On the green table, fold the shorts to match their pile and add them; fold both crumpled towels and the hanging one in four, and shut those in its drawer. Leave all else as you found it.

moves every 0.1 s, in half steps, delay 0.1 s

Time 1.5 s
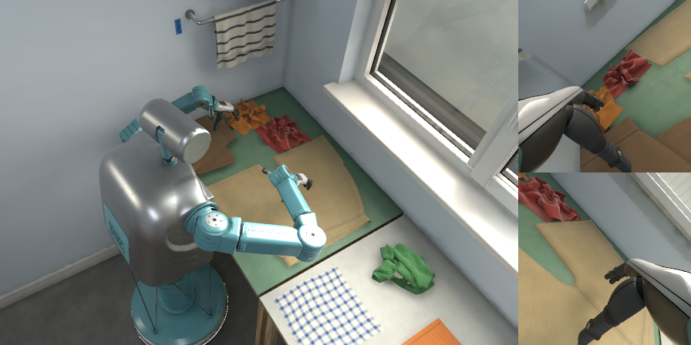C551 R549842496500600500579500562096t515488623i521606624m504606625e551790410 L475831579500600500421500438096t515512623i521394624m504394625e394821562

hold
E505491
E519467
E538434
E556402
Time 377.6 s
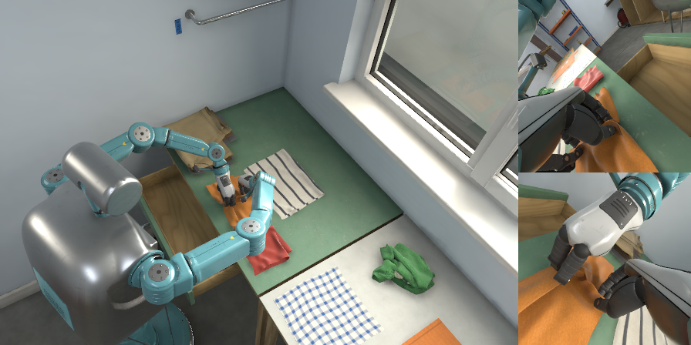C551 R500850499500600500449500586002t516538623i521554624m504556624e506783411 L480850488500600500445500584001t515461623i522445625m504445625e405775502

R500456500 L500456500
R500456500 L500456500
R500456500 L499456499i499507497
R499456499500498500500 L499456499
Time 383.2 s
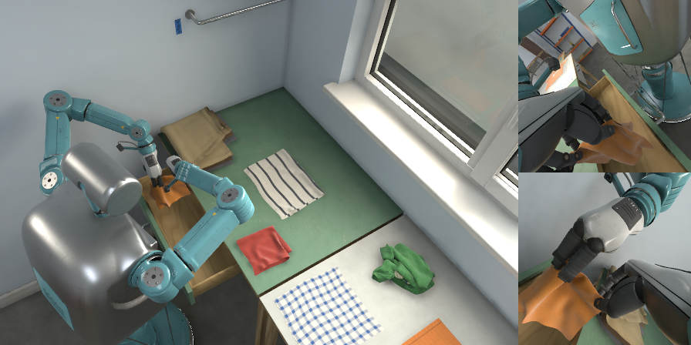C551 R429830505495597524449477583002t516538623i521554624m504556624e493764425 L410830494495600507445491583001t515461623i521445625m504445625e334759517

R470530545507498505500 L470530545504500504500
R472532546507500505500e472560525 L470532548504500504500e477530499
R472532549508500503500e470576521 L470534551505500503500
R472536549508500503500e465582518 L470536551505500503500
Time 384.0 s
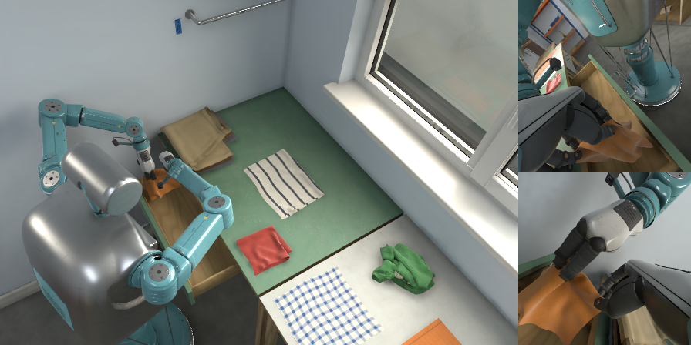C551 R417844524489594532450467580002t516538623i521554624m504556624e477790434 L398845513491599513446484582001t515461623i521445625m504445625e328767516

R491550516e469554498 L491550516e503530503
R495556510e471556494 L495554510e510528505
R500556503e477558489 L501556501503500500500
R509546484e502556475 L511546482
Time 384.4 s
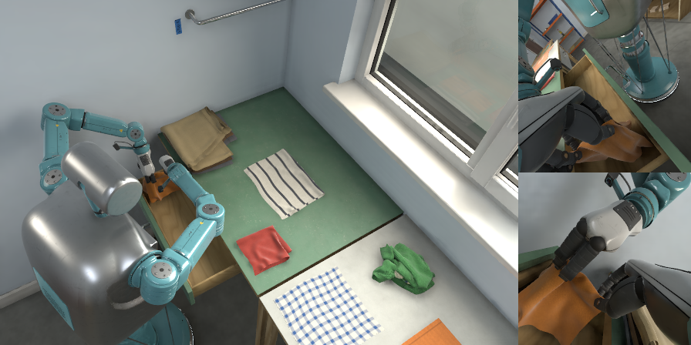C551 R416856527489594533450466579002t516538623i521554624m504556624e471802433 L397856515491599514446483582001t515461623i521445625m504445625e329773517

R522534464 L521534463501500501500
R531526454 L528524454
R531522451501500499500 L530522449501500501500
R527520452500500497500 L528518451503500500500
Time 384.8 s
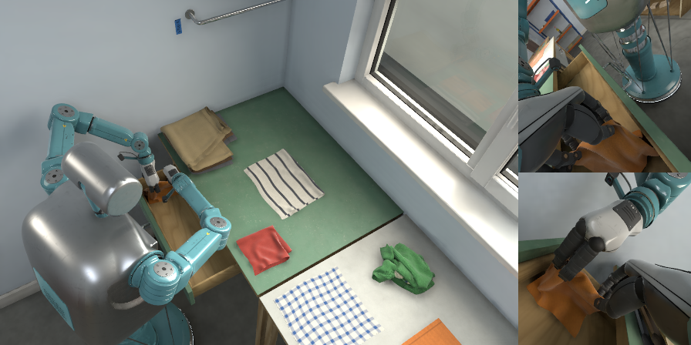C551 R421862518489594534450466579002t516538623i521554624m504556624e479810425 L402862507490598515446482582001t515461623i521445625m504445625e336775519

R524516458 L525514456503500500500
R520510466497500497500 L520510466
R514508474 L516508473
R509504486 L508504485500500500500
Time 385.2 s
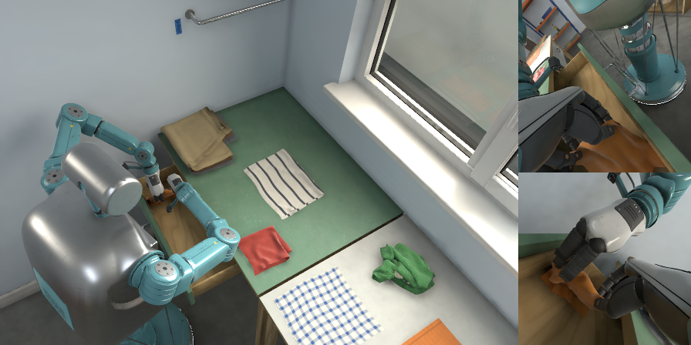C551 R426865511491594533449467580002t516538623i521554624m504556624e485813419 L407865499489598516446481582001t515461623i521445625m504445625e342775520

hold
R500500500
L500500500
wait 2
R501494499 L501494499
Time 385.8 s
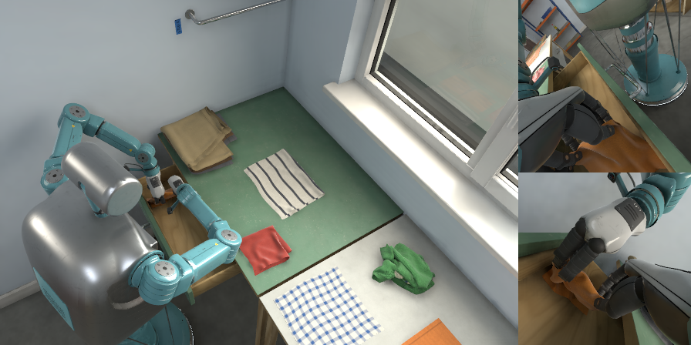C551 R426865510491594533449467580002t516538623i521554624m504556624e485813418 L407865498489598516446480582001t515461623i521445625m504445625e342775521

R503488495 L503490495
R506484489 L505484490
R508480488 L508480488
R511480485 L511480485
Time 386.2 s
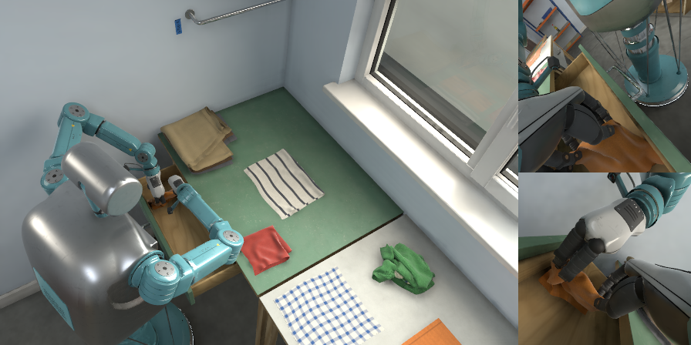C551 R427862508491594533449467580002t516538623i521554624m504556624e488813417 L408862497489598516446480582001t515461623i521445625m504445625e342774521

R511484482 L511484482
R511488479 L511488479
R511490479 L513490478
R511494482 L511492482
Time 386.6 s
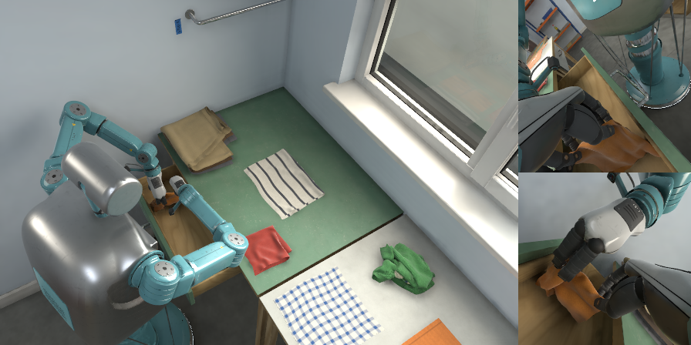C551 R430859504491594533449467580002t516538623i521554624m504556624e492812413 L411859493489598516446480582001t515461623i521445625m504445625e345772521

R508498488 L509496486
R505500493
hold
hold
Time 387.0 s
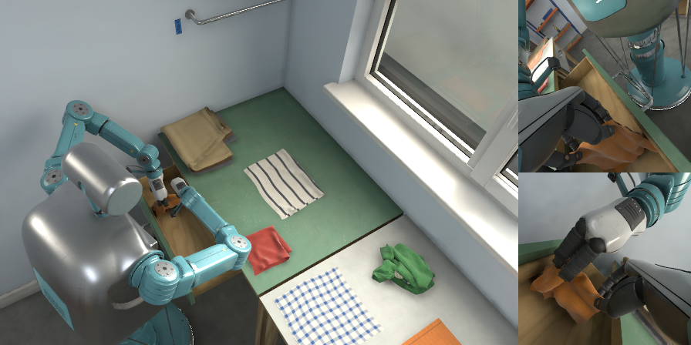C551 R431858502491594533449468580002t516538623i521554624m504556624e493812412 L412858491489598516446480582001t515461623i521445625m504445625e346772521

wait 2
R503502495 L503502495
R508504488 L508506488501500501500
R513508478 L513510478
R516512475 L516512473501502501500
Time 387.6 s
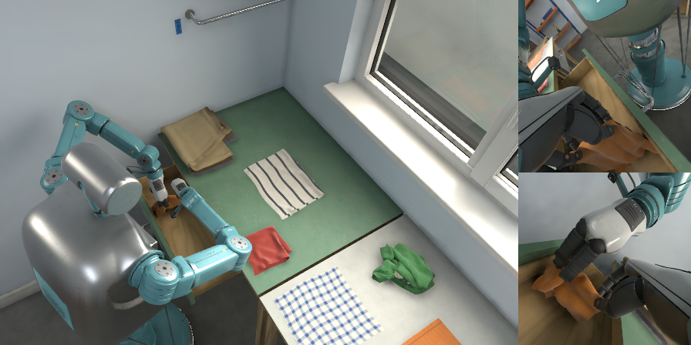C551 R432859501491594533449467580002t516538623i521554624m504556624e495813409 L413859489489598517446480582001t515461623i521445625m504445625e349772521

R516516473 L517514471503502500500
R517518471 L517518471503500500500
R519520470e516504473 L517520471503500503500
R517522471e514504474 L519522470
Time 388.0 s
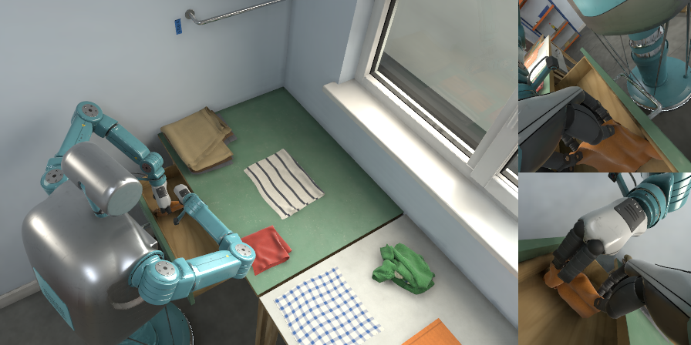C551 R435862495491594533449467580002t516538623i521554624m504556624e498815403 L417863483488597519447478582001t515461623i521445625m504445625e358774521

R517526471 L517524471503500500500
R516526473 L516524473503500500500e529526496
R516526475 L516526473503500500500e524538494
R514528477 L516528475504500502500e526536493
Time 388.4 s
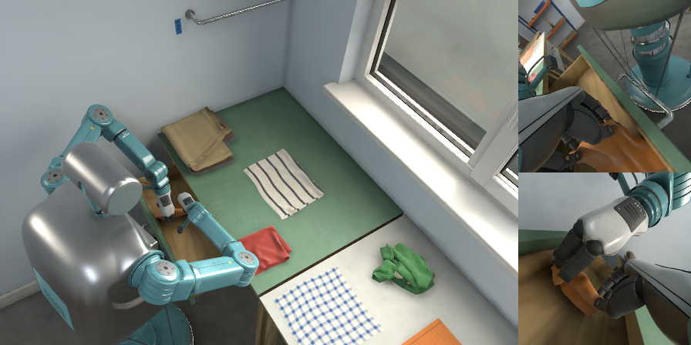C551 R439867489491594533449467580002t516538623i521554624m504556624e500817398 L420868477487597521447476581001t515461623i521445625m504445625e365779521

R514530477 L514530477
R514530477 L513530478501500501500e525532492
R513532478 L513530478501500501500e520540490
R514532480499500499500 L514530480504500502500e522538489
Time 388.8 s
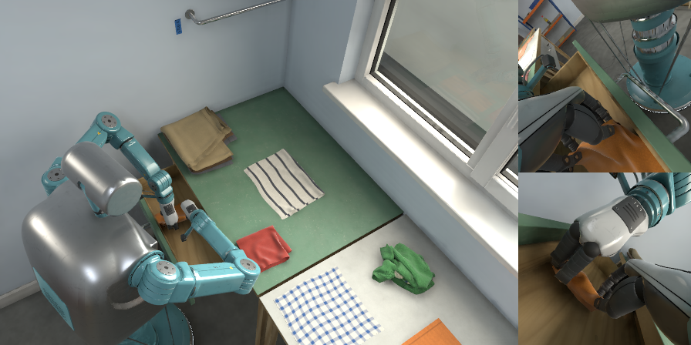C551 R442874484491594533449467580002t516538623i521554624m504556624e501819392 L423874473485596522448473581001t515461623i521445625m504445625e370787519

R511530482499500496500 L512530481
R509528484499500496500 L509528484503500500500e516532488
R508522488499500496500 L506524486e506532489
R505518490 L505518490501500501500e502528490
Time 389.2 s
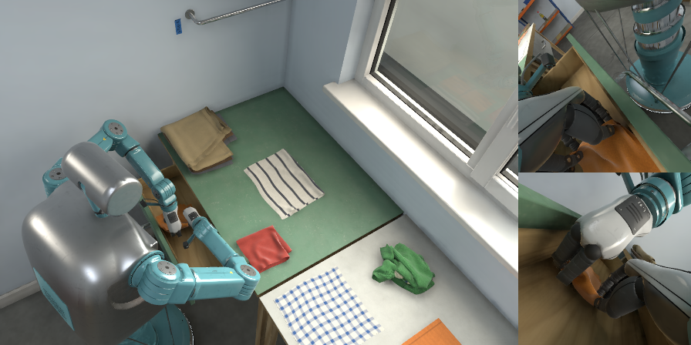C551 R445880480493594532448469580002t516538623i521554624m504556624e501821389 L426880469484596524448471580001t515461623i521445625m504445625e374793516

R502510496499500499500 L503508495
R501504499
hold
hold
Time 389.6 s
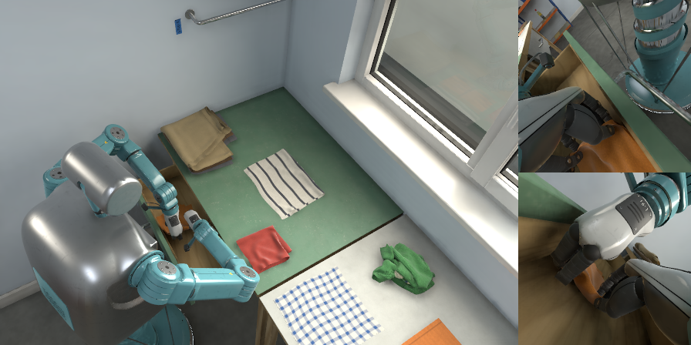C551 R445882479494595531448470580002t516538623i521554624m504556624e500821389 L426882468484595525448470580001t515461623i521445625m504445625e374795516

Rt500506498i500497499m500499500 Lt501492497i499505498m501502499
Rt499495500i500507501m500508501 Lt501502499i500498499m500496500
Rt499482501i500518501m500517501 Lt500512501i500489501m500488501
Rt499478501i500521501m500514500 Lt500515502i500486501m500487501
Ri500517500m500514500 Lt500513502i500488501m500490501
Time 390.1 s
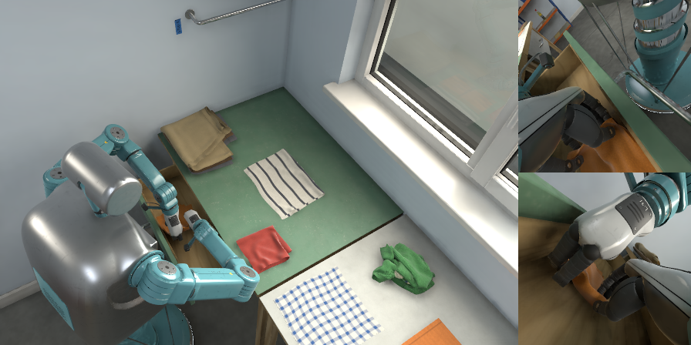C551 R445882479494595531448470580030t515525624i521569625m504569625e500821389 L426882468484595525448470580019t515470624i521436625m504435625e374795516

hold
Lt500503500i500498500
hold
hold
hold
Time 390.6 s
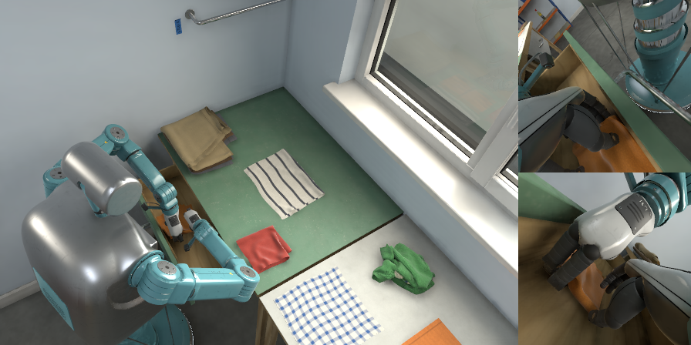C551 R445882479494595531448470580047t515516624i521578625m504577625e500821389 L426882468484595525448470580031t515476625i521430625m504430626e374795516

hold
R501498499
L501498499
R502498496 L502498496
R502498496 L503496495
R503496495 L503496495
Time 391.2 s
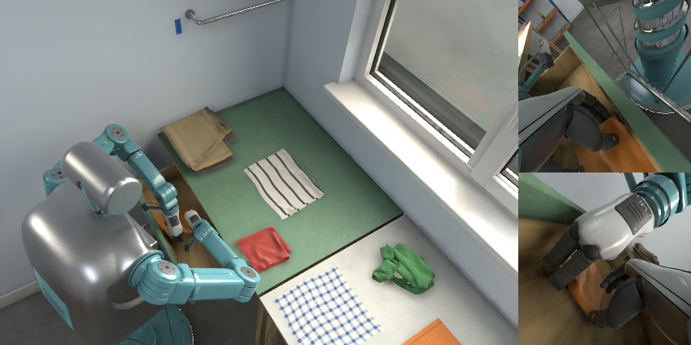C551 R446881479494595531448470580047t515516624i521578625m504577625e501821388 L427881467484595525448470580031t515476625i521430625m504430626e374795516

R503492492 L505494493497498497500
R505490488499500499500 L508494491493496495500
R508488479497502497500 L508492488489496494500
R510482472495502497500 L511488482485494489500
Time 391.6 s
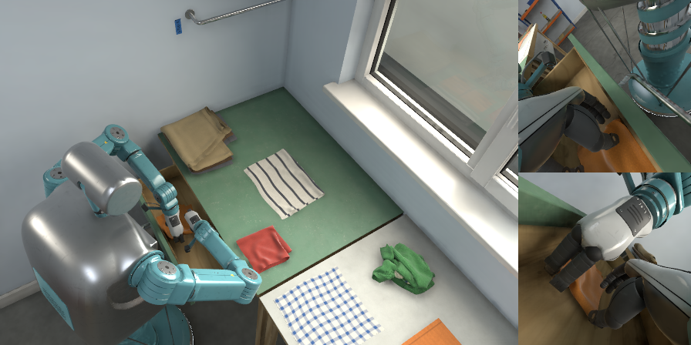C551 R447879476495595531448472581047t515516624i521578625m504577625e502820386 L428880465486597520446475580031t515476625i521430625m504430626e373796516

R513478467492500497500 L511488479484494488500
R516472464492500497500 L511492479486494491500
R518470460492502497500 L511496482488496492500
R518468460493502498500 L511496482488496492500
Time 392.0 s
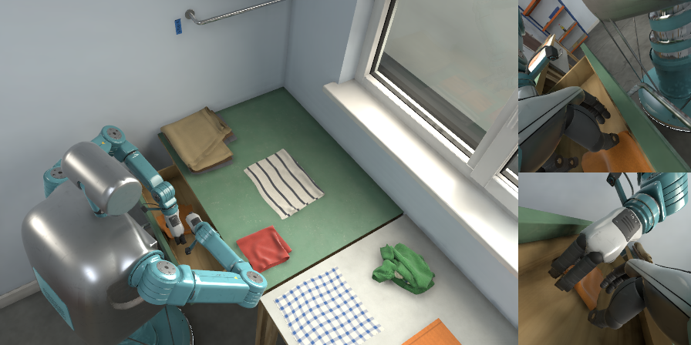C551 R450874468498597525448477582047t515516624i521578625m504577625e507815381 L431878460493599510441488580031t515476625i521430625m504430626e370798516

R518468460493502498500 L509496484489496494500
R518466460490502498500 L508498485492496494500
R521466460490504498500 L506498486493496495500
R521464460490504501500 L506498486493496495500
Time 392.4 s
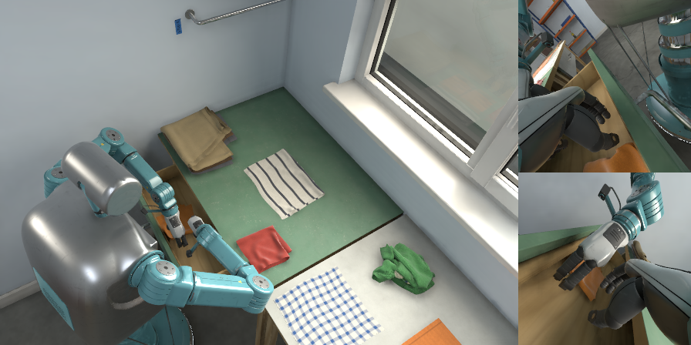C551 R454867460500598520450483585047t515516624i521578625m504577625e512809375 L433877457497600503438496579031t515476625i521430625m504430626e369800515

R519464461490504501500 L505498488495498494500
R519464461490504501500 L504500489e503502500
R517468468491504502500e517462477 L503500492497500497500e503502500
R516476475493502501500 L502500493e497508497
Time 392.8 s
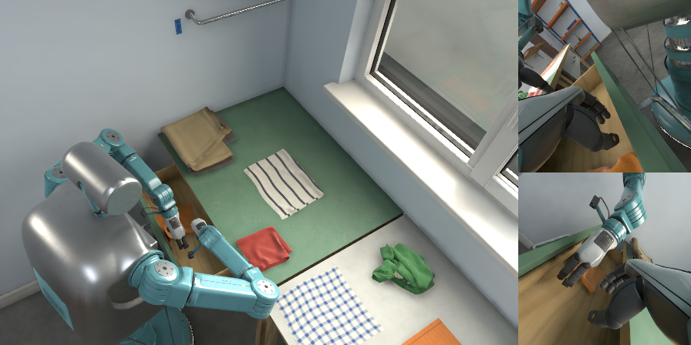C551 R459859451500599513452488587047t515516624i521578625m504577625e516801369 L434877455500600500438500578031t515476625i521430625m504430626e369801515

R508484485496502501500 Le495510497
R503494492
hold
hold
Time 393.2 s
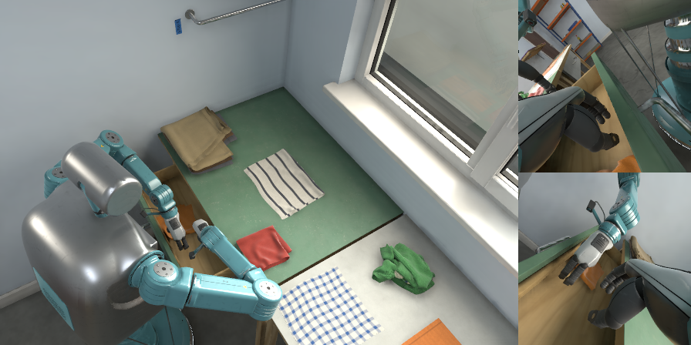C551 R460857449499599512453489588047t515516624i521578625m504577625e517799367 L434877454500600500437500578031t515476625i521430625m504430626e368802515

hold
R502490496t500498500i500502500m500503500 L499500499
R506478492497500500500t500492500i500508500m500508500 L496500498
R512466487496500501500 L493500495
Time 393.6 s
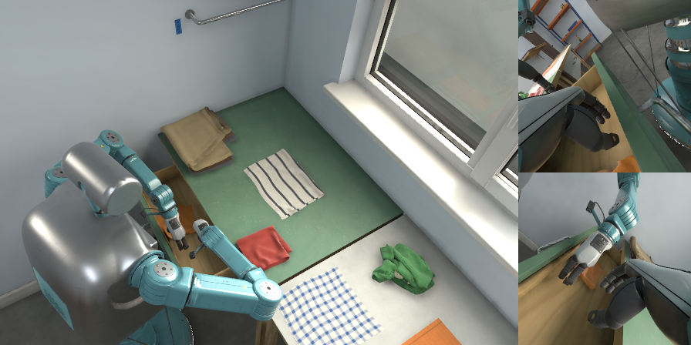C551 R461855448499599511453490588052t515514624i521580625m504580625e517797366 L434877454500600500437500578031t515476625i521430625m504430626e368802515

R517460483494500502500i500505500 L492500494500502500500
R521456481 L490500495
R524456482496500501500 L489500494500502500500e487510498
R525460483494500502500 L488500492500502500500e485516495
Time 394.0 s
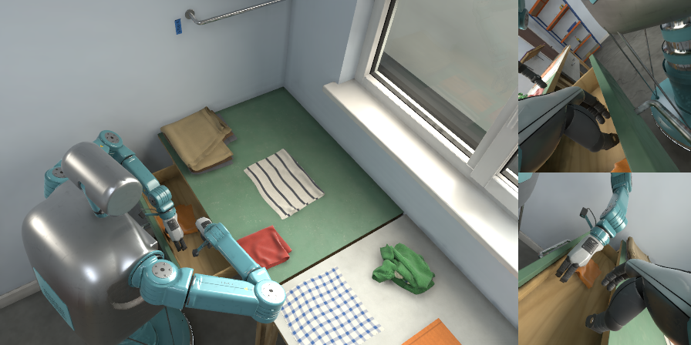C551 R465846445498600508453492588062t515508624i521585625m504585625e519790361 L432877453500600500438500579031t515476625i521430625m504430626e366804515

R526464485 L488500492e486514496
R529472488496500501500 L489500494500502500500e490508498
R530478489496500498500 L489500494e492506499
R535484491496500498500 L488500492500502500500e490508498
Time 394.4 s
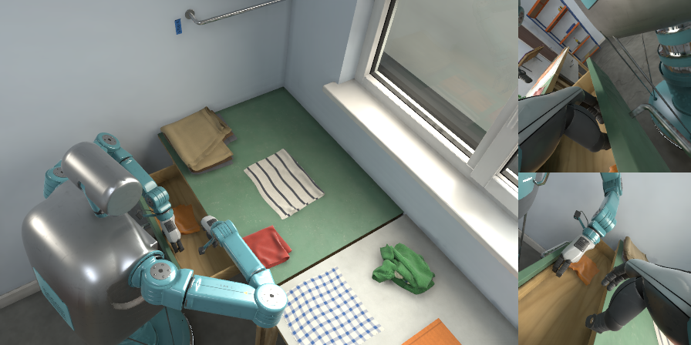C551 R471840442498600505453495588062t515508624i521585625m504585625e520784356 L429877451500600500439500580031t515476625i521430625m504430626e364806514

R539488492496498498500 L485500492e486512496
R544488496496498498500 L484500491500502500500t501500500e485514495
R550490499496498498500 L484500491e483514493
R555492505 L484500491500502500500i501501500e483514493
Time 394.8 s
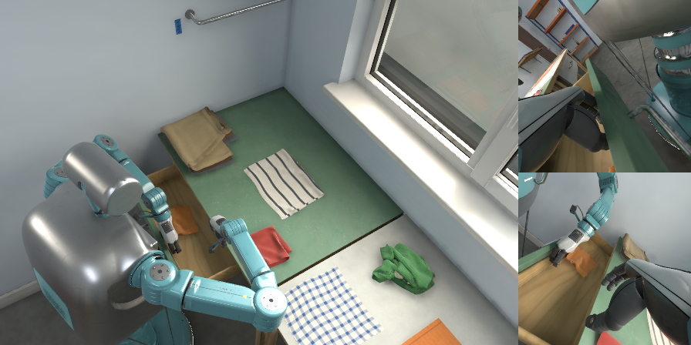C551 R480837441499600502452498588062t515508624i521585625m504585625e519781353 L427877450500600500440500580031t514476624i521430626m504430626e361808513

R556492506497498497500 L484500491e483516493
R556494509 L484500491500502500500t502500500e483516493
R553496512497498500500 L484500491e482514492
R550498512 L484500491500502500500e482514492
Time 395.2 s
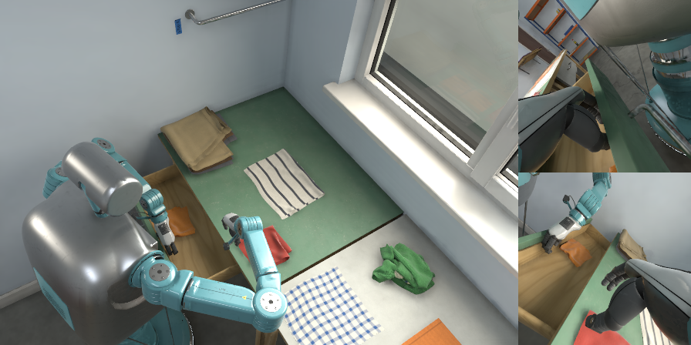C551 R492836442499600500451500587062t515508624i521585625m504585625e519780353 L424877448500600500441500580031t515476624i521430626m504430626e357811512

R549500513499498499500 L482502489e482514492
R547504514 L481502488e481516490
R546508516 L479500489e479514492
R546512516500498500500 L478500487e479514492
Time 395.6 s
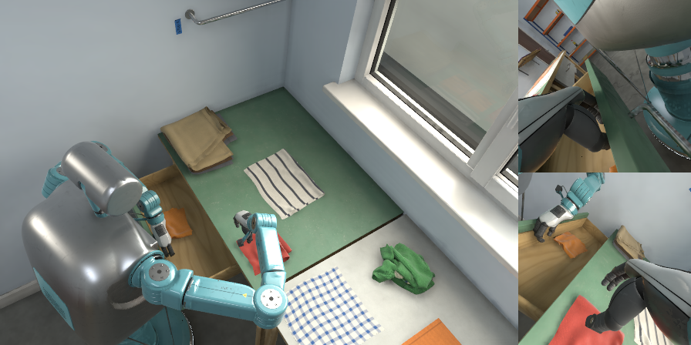C551 R502837446500600500450500587062t515508624i521585625m504585625e520781355 L421877446500600500441500581031t516476624i521430626m504430626e353814510

R544512517 L480500486e479514489
R542514517 L479500489t500500499i501501499e479514489
R539514516 L482500489e479514489
R532514515 L484502491e482514489
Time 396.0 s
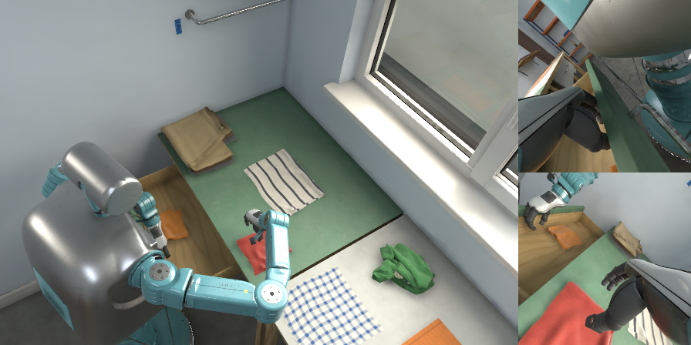C551 R511840449499600500449500586062t515508624i521585625m504585625e520782360 L417877444500600500441500581030t516476624i521431625m504430626e349817508

R522508513 L488500492t499501500e486510491
R511504506 L492500494i500499500e492506494
R504502502501500499500 Lt500497500i500501500m500502499
Lt500493499i499503500m500503499
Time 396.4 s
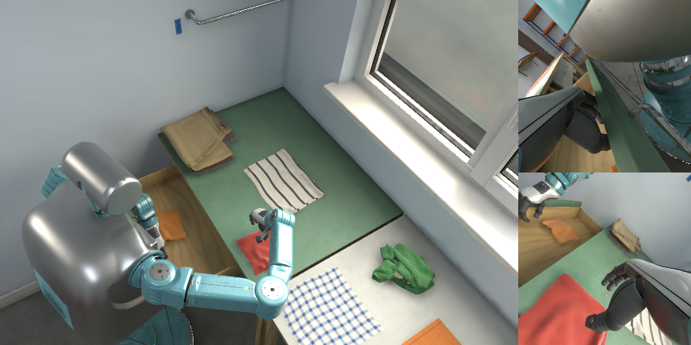C551 R514841451500600500449500586062t515508624i521585625m504585625e520783362 L416877443500600500441500581030t515476624i521431625m504431626e347818507

Li500503500
Lm500501500
Rt500508500i500494500m500494500 L497498503501502501500t500501500i500501500m500499500
R499504501497500500500t500513500i500488500m500489500 L499494511503502503500t500502501
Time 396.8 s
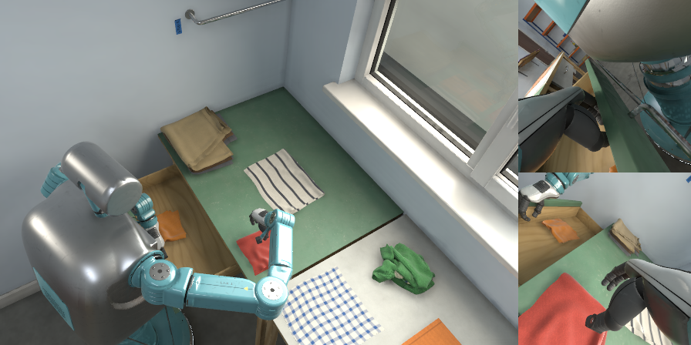C551 R514841451500600500449500586060t515509624i521584625m504584625e520783362 L416877443500600500441500581022t515470623i521433625m504433625e347818507

R497510505496500498500t500513500i500488500m500488500 L503486521507502505500t500503501i500499500m500498500
R495514507495500497500t500503500i500498500m500499500 L507482529510502505500t500505501i501497500m500498500
R494514508495500497500t501511498i500494499m500497499 L508482536510502505500i501497501
R495514507495500497500t500501500i500497500m500497500 L507486542508502506500
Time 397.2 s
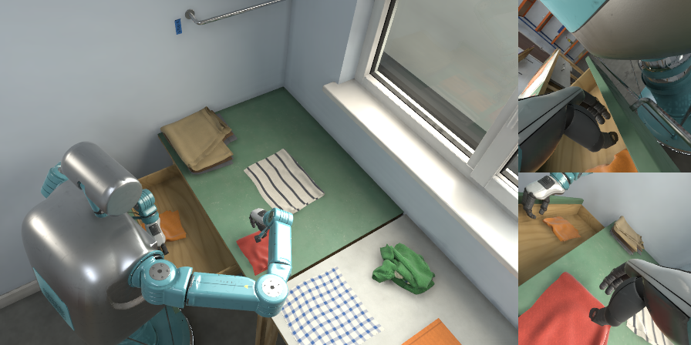C551 R513844452502600497449504586039t515521624i521575625m504576625e520784364 L416874449496600506442493581029t515475624i521430625m504430625e349815509

R495512507t500499500i500499500m500498500 L506492546509502508500
R495510507497500497500t500506499i500494499m500497499 L504498547509502508500
R497510505497500497500t500500501i500499500m500498500 L503500548508502506500
R497508505496500498500t500504500i500497500 L503502551507502505500e502476514
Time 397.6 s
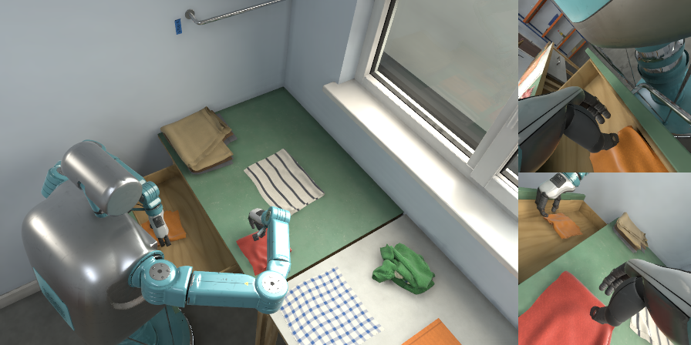C551 R512846453504600494449507586029t515526623i521569625m504571624e520784367 L417873459491599512444485582031t515476624i522430626m504430625e350811512

R498506504496500498500t500497501i500502501 L503502551507502505500
R498506504497500497500 L501502550508502503500
R498506504497500497500 L498502549508502503500
R498506504496500498500 L496502549507502505500
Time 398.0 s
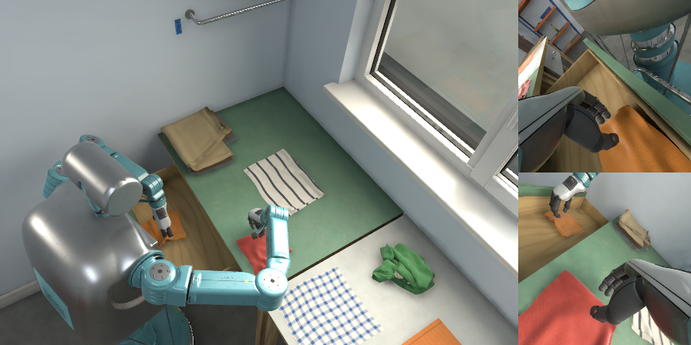C551 R512847454505600492449510586032t515524624i521570625m504571625e520784369 L417873470489598517446479582031t515476624i522430626m504430625e349807514

R498506504 L494502548507502505500
R497506503499500499500 L491504548507500505500
R497508503497500497500 L487506549505500503500
R497508503496500498500 L483510550505500503500
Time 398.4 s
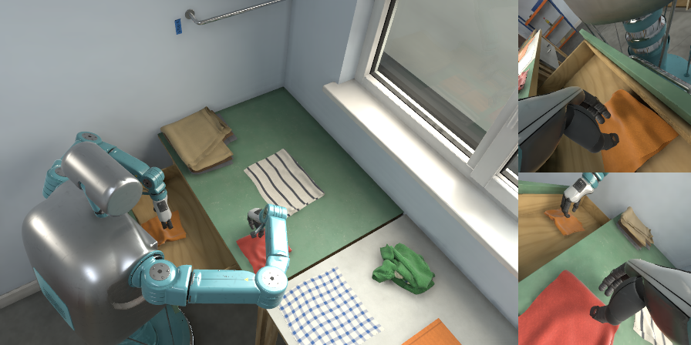C551 R512849455507599489449512585032t515523624i521570626m504571625e520785371 L415874480486597522447474581031t515476624i522430626m504430625e346804515

R500508503496500498500 L481518551505500503500
R501508501 L482522546505500503500
R499510501499500499500 L485526535
R499514501 L492528518
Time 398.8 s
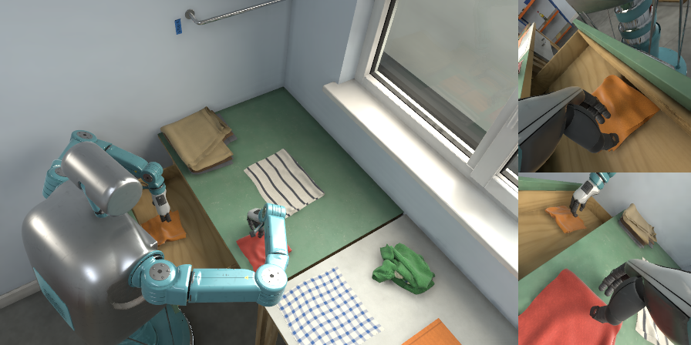C551 R512851455508599487450515585032t515523624i521570626m504571625e520785372 L411878490484596524448471580031t515476624i522430626m504430625e343803515

R500516500 L497530508
R501516499 L500528503
R500510500 L500520500
hold
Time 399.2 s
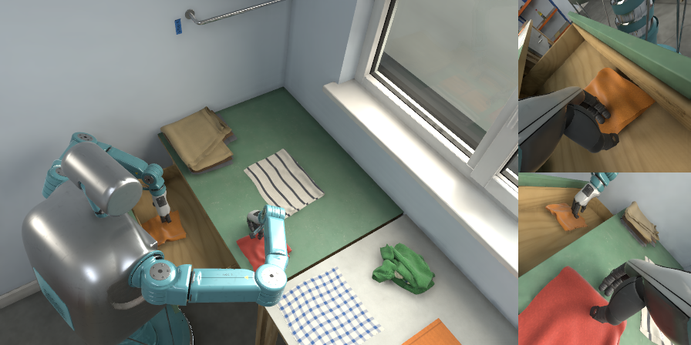C551 R512853455508599487450515585032t515523624i521570625m504571625e520786373 L410884491484596525448471580031t515476624i522430626m504430625e343805514

R500502500i500501500
hold
Ri500502500
Rt500503500i500498500m500498500
R500502497t500505500i500493500m500492500 L499504501
R500504497t500505500i500491500m500490500 L497506505
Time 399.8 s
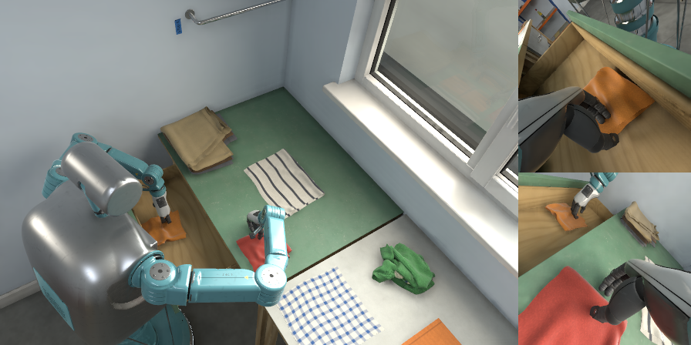C551 R512853455508599487450515585028t515525624i521568625m504568625e520786372 L410884491484596525448471580031t515476624i522430626m504430625e343806514

R502504496t500505500i500495500m500495500e500494500 L492504512e497492503
Rt500504500i500496500m500496500 L490504519
R503502497t500504500 L486504526
Rt500504499 L483502532i499500499
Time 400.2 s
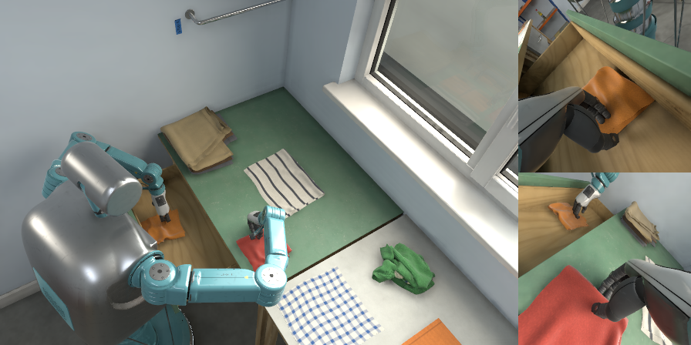C551 R512854454508599488450515585016t515530625i521561625m504561625e520786372 L408884494484596524448471580031t515476624i521430625m504430625e341804514

Rt501514496i500491497m500495498 L479502537
R501502499t502520493i499487495m501493497 L481502539i499500500
R501502499t501513496i499491497m500495498 L481502536
Rt500506498i500496499 L482502534m500500501
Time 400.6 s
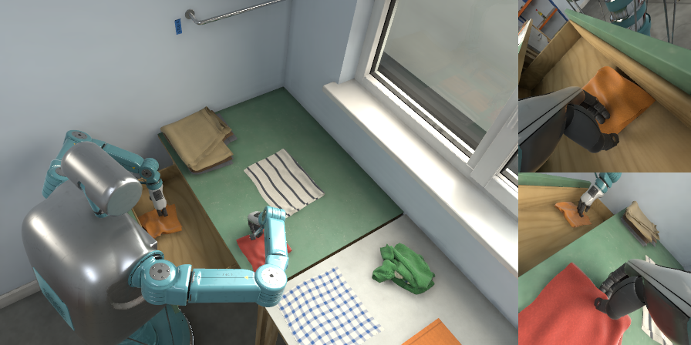C551 R512854454508599487450515585002t516539622i520555623m504556623e520786372 L404885501484596524448471580031t515476624i520430625m504430625e337802514

Rt500503499i500498500m500499500 L481502533
Rt500501500i500499500m500500501 L481502533i501499501
Rt500499500i500499500 L483502532m500499500
Rt500498501i500500501 L483502532
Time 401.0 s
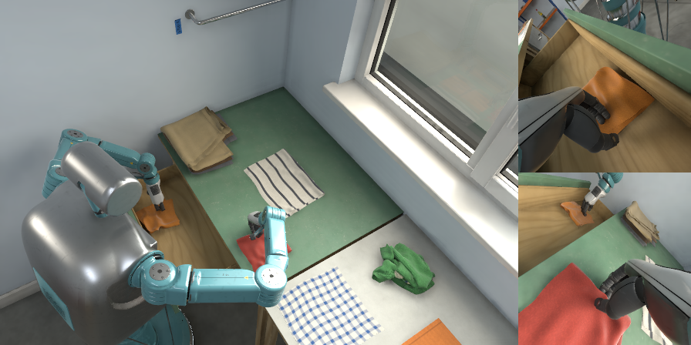C551 R512854454508599487450515585003t516538622i521556624m504557625e520786372 L401884507484596524448471580031t515476624i521430626m504430625e335800514

Rt500498501 L481502533
Rt500498501 L480504531
L483504529
Ri500501500 L484504527i500500499
